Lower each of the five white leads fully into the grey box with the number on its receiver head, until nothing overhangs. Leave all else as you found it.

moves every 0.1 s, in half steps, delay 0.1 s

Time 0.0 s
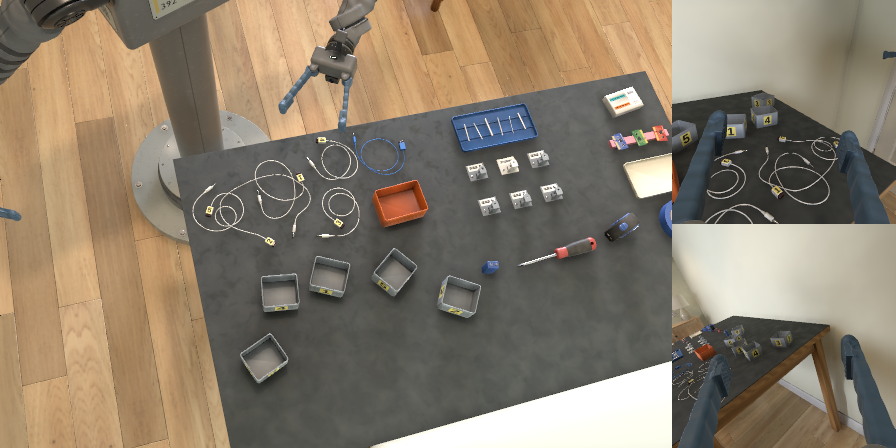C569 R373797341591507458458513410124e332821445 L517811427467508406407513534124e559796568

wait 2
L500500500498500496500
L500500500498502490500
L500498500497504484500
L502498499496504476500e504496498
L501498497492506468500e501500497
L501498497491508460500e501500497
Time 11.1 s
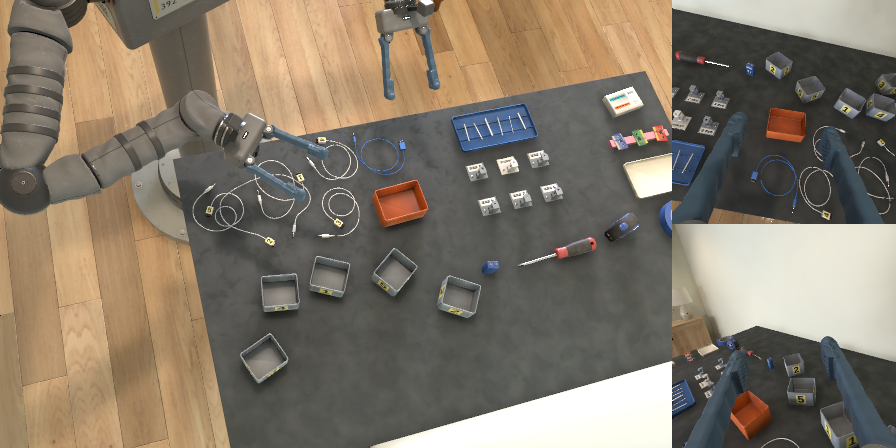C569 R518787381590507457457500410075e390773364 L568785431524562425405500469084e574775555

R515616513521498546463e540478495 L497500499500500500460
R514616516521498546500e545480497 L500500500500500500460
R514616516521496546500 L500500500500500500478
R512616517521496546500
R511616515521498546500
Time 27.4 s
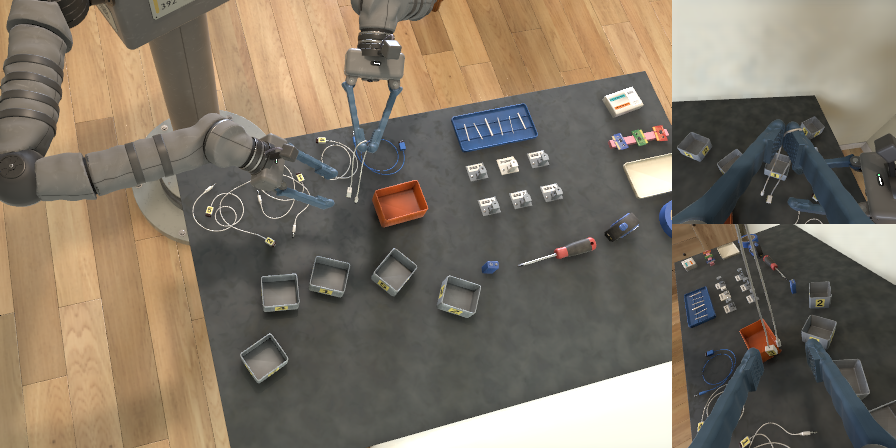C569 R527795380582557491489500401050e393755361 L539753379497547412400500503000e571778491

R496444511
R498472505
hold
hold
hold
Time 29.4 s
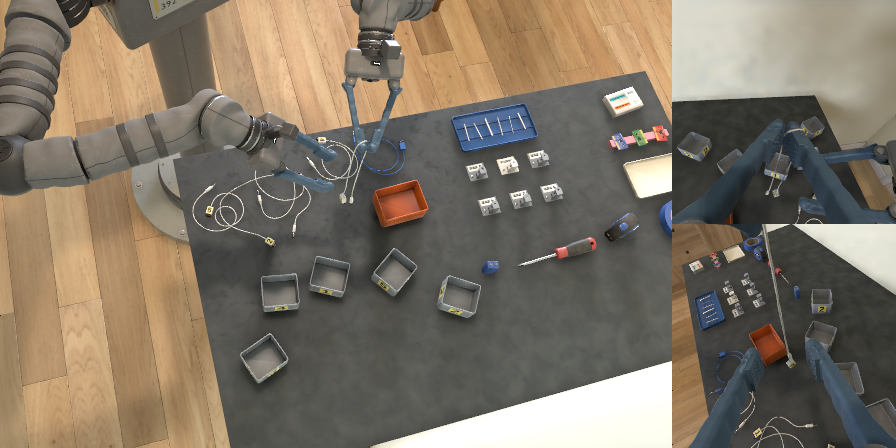C569 R525783382580559492490500400050e393746362 L539753379498547412400500503000e571778491

hold
hold
hold
hold
L500500500501498506500
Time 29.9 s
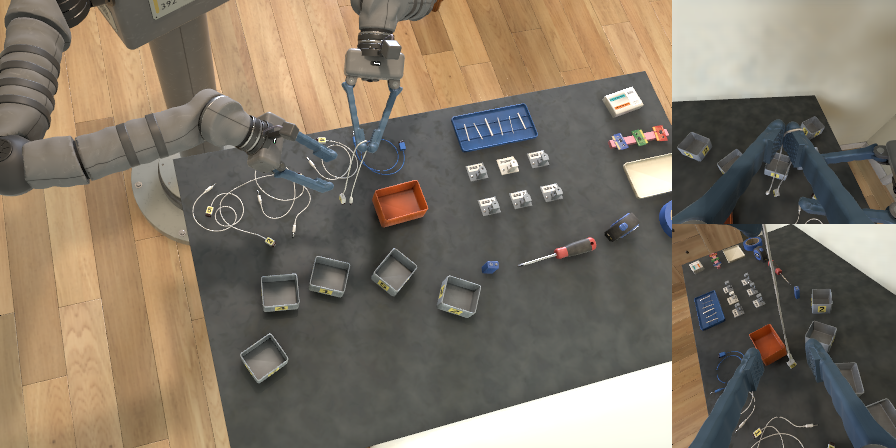C569 R525783382580559492490500400050e393746362 L539753379498547412400500503000e571778491

L500500500502494514500
L500500500505486526500
L500500500507480534500
L500502500508474542500
L500502500511472548500
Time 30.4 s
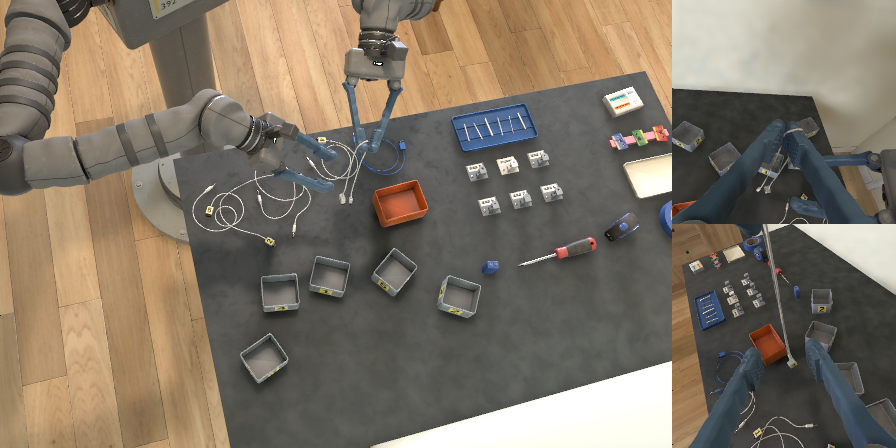C569 R525783382580559492490500400050e393746362 L539753379497549413401488496000e571777490

L500502500511470550500e499486487
L500500500511470550500
L498502501511470548500
L501502502511472543500
L501500502509476533500
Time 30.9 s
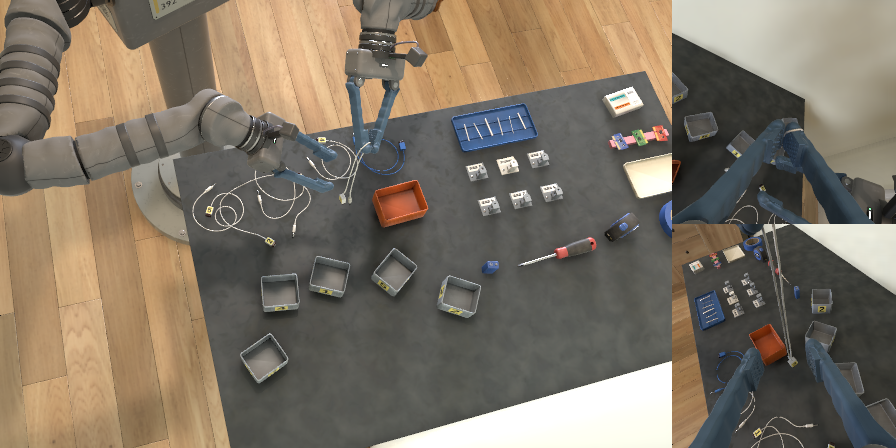C569 R525783382580559492490500400050e393746362 L539753379497555417416453472000e571773488

L500500500506482524500
L500500500
hold
hold
hold
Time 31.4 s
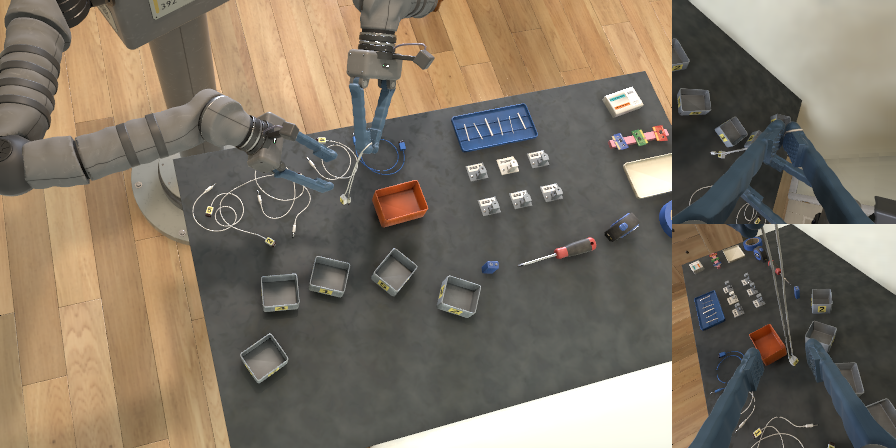C569 R525783382580559492490500400050e393746362 L539753379498558418427444462000e571771487

hold
hold
hold
hold
hold
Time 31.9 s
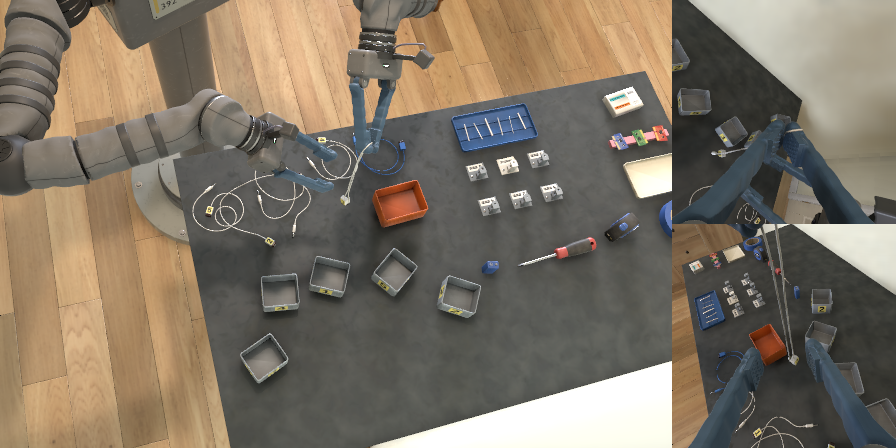C569 R525783382580559492490500400050e393746362 L539753379498558418426444462000e571771487

hold
hold
hold
hold
hold
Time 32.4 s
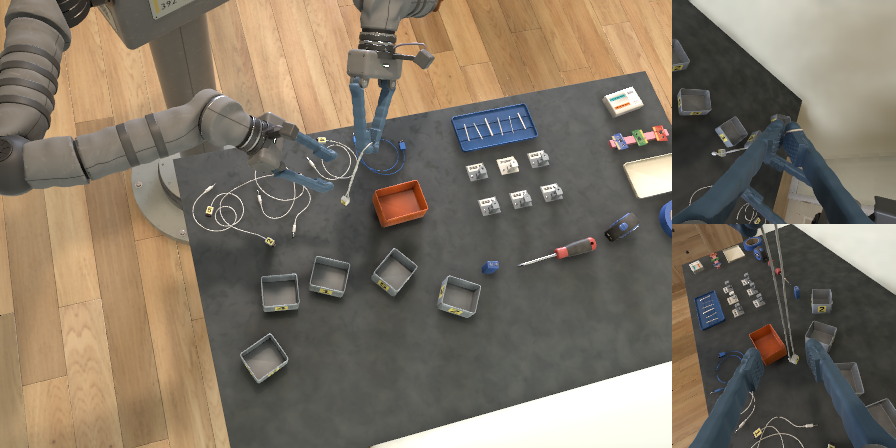C569 R525783382580559492490500400050e393746362 L539753379498558418426444462000e571771487

R513502499501502502496
R529506496502502504500
R553510491501500506500
R570514490500500509500
R568512491500500509500 L500500500499500503500
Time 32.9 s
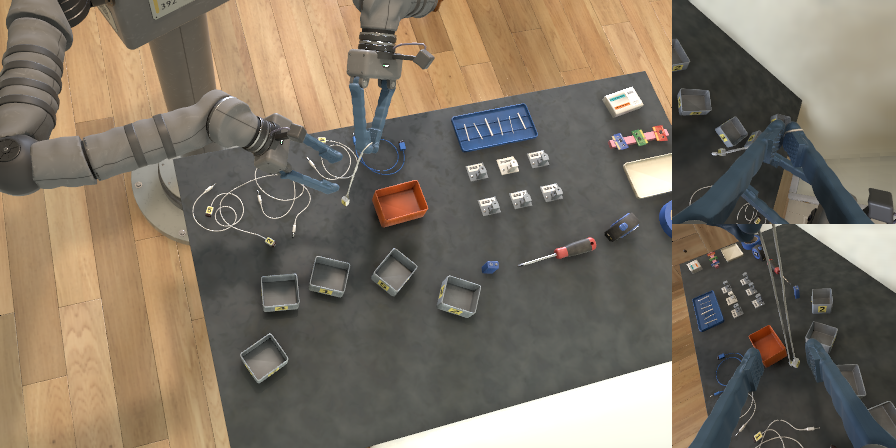C569 R531784381579561492490500401046e401745362 L539753379498558418426444462000e571771487

R558510493500500509460
R535506495500500504460
R516502497501500502470 L500500500500500500500
hold
R500500500
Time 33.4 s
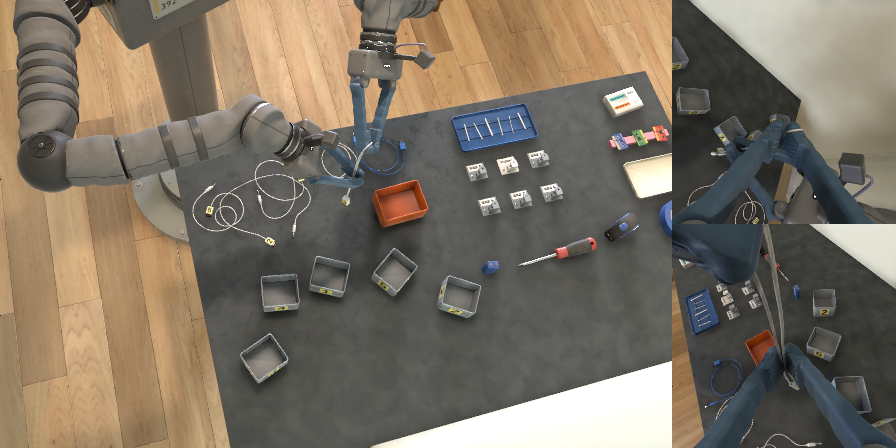C569 R540786380576564493490500400000e410744363 L539753379497557418427443462000e571771487

L500500500
hold
L502502499499500498500
R500500500499500498500 L508506499498502496500
R502500499499500492500 L528518498495506489500
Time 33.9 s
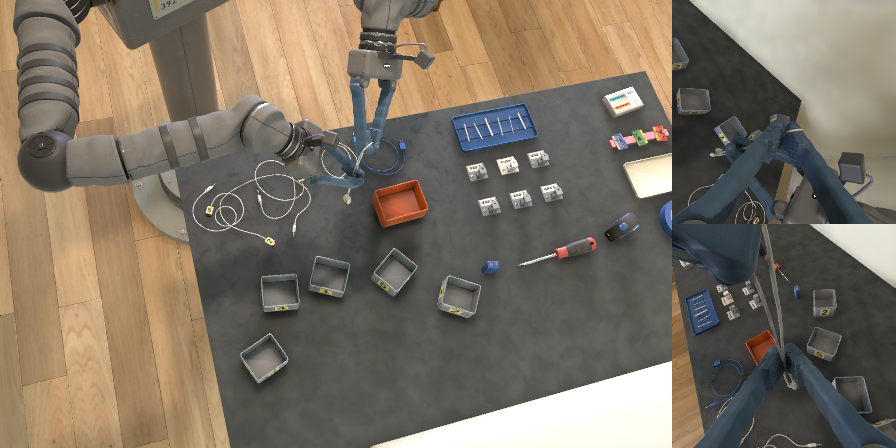C569 R540786380576564493490500401000e410744363 L539753379497557418427443462000e571771487

R502500499497500484500 L551532497490512483500
R502500499497500475500 L579552495486518473500
R503498501497500469500 L596566494482524464500e493590558
R502496499497500464500 L597586496483526457500
R501498502496500462500 L586602496487526456500
